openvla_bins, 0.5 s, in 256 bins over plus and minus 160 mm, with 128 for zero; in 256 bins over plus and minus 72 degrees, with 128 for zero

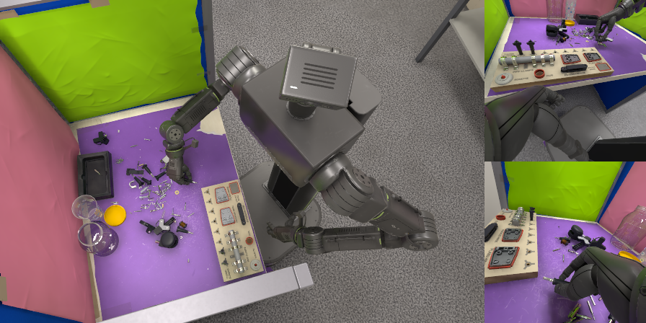R -197 69 1411, 37 47 80, -35 87 -35, 2, tips 13 28 105, 14 48 106, 6 37 57, -8 35 51, -18 33 46. L 139 205 1368, 5 -37 93, 89 -40 -21, 81, tips 13 10 103, 18 -89 104, 3 -90 105, -11 -90 102, -24 -88 86. Base. Camera 1385, 4 -36 -93

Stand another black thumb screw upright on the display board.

129 131 125 127 125 128 0 128 128 128 128 128 128 128 128 128 128 128 128 128 128 128 128 128 128 128 128 128 255 128 128 128 128 128 128 128 128 128 128 128 128 128 128 128 128 128 128
